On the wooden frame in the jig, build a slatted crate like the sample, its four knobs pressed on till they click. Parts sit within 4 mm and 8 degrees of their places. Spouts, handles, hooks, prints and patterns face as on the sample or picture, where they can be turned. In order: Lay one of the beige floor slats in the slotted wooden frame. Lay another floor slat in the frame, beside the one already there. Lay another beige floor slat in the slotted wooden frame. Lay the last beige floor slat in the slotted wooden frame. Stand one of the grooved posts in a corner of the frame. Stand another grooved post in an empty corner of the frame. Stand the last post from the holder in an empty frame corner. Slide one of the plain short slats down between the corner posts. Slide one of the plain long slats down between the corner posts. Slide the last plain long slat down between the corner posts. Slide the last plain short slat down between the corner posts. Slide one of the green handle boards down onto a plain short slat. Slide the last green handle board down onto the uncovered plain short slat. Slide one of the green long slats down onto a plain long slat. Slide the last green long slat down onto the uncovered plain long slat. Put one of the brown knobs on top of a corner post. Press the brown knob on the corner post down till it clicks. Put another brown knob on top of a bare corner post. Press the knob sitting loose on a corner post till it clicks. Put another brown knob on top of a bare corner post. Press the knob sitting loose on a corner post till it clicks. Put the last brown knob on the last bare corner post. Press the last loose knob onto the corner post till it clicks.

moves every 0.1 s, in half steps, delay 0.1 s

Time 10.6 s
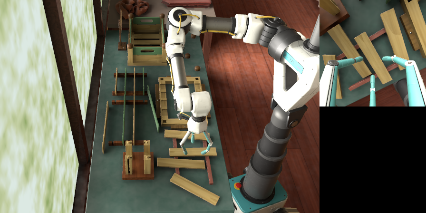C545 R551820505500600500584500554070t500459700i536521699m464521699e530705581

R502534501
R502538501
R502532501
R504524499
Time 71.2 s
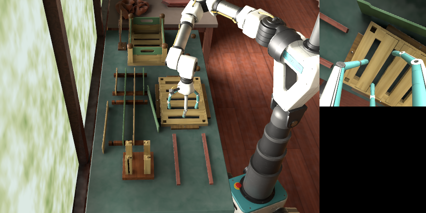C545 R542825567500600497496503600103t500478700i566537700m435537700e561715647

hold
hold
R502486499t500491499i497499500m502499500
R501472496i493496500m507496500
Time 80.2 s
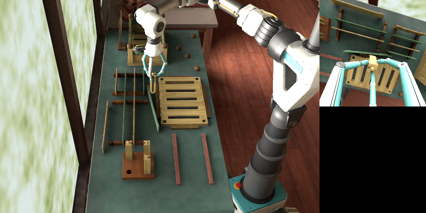C545 R504783588499600499521501598028t500481699i518511699m483510699e567707652

R536534651
R537536649
R536542644
R535548636
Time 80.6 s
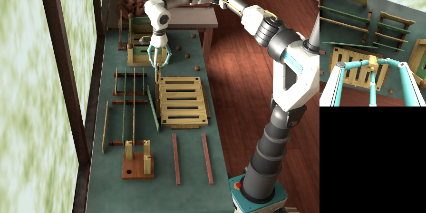C545 R509789610499600499521501598028t500481699i518511699m483510699e581712661

R528550615
R522552588
R514546556
R510538530e517510505
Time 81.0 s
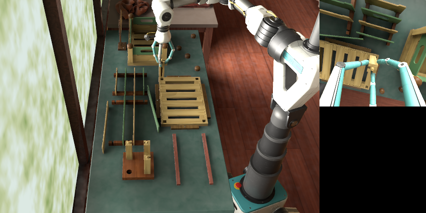C545 R513798629499600499521501598028t500481699i518511699m483510699e594716667

R507522512e506512500
Re502508501
hold
hold
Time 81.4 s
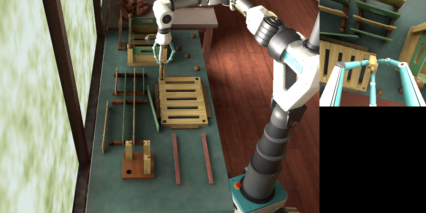C545 R514802632499600500521500598028t500481699i518511699m483510699e596718668

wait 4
R501496496
hold
hold
hold
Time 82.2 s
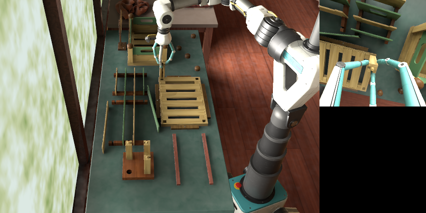C545 R514802632499600500521500598028t500481699i518511699m483510699e596718668

Rt500508498i484493495m515493495
hold
hold
R504498499
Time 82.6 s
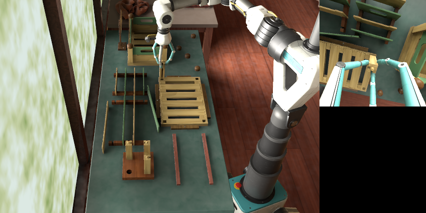C545 R514802632499600500521500598028t500481699i518511699m483510699e596718668

R504502499500498500500
R504504499
R504504499
R502504499
R504506499
